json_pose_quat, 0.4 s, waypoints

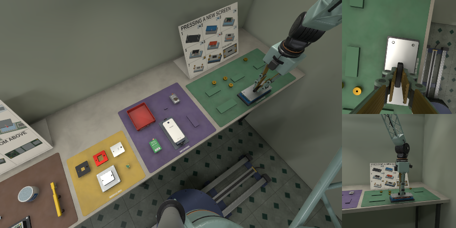R 727 372 67, 0 0 -100, -10 -100 0, 13. Base. Camera 19 261 742, 28 36 -89, 79 -61 0
{"arm": {"position": [0.727, 0.372, 0.067], "rotation": [0.002, 0.999, -0.049, 0.000], "gripper": 0.013}, "base": [0.000, 0.000, 0.000]}

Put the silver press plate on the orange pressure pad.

{"arm": {"position": [0.727, 0.371, 0.060], "rotation": [0.001, 0.999, -0.049, 0.000], "gripper": 0.038}}
